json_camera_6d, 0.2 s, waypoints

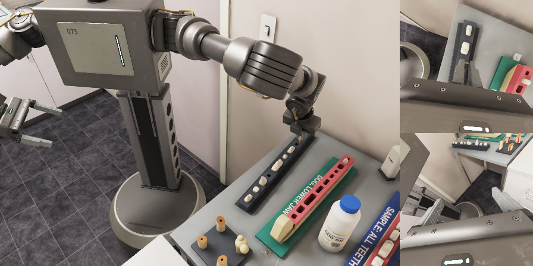R -426 -17 821, 86 26 43, 8 77 -64, 110. L 357 8 1000, 28 51 81, 75 41 -52, 11. Base. Camera 764, -5 -75 -66
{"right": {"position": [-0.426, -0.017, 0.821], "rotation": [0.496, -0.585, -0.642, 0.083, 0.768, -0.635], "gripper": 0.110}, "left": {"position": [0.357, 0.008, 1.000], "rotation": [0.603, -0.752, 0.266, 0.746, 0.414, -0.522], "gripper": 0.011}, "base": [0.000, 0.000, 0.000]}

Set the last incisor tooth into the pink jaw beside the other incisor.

{"right": {"position": [-0.425, -0.017, 0.821], "rotation": [0.496, -0.585, -0.642, 0.083, 0.768, -0.636], "gripper": 0.110}, "left": {"position": [0.381, 0.007, 0.972], "rotation": [0.616, -0.745, 0.257, 0.734, 0.424, -0.530], "gripper": 0.000}, "base": [0.000, 0.000, 0.000]}
